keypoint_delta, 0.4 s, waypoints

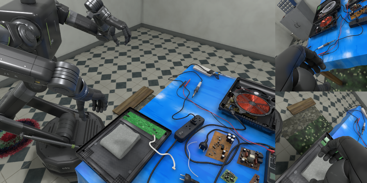R -178 476 460, -6 99 -13, 40 15 90, 50, tips 15 14 124, 21 79 125, 4 79 126, -13 80 122, -27 82 110. L -85 387 887, 16 99 -5, -96 17 24, 28, tips 15 -25 124, 21 -68 125, 4 -68 125, -12 -69 122, -28 -71 109. Camera 667, 0 63 78, 100 0 0

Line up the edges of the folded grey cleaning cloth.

done
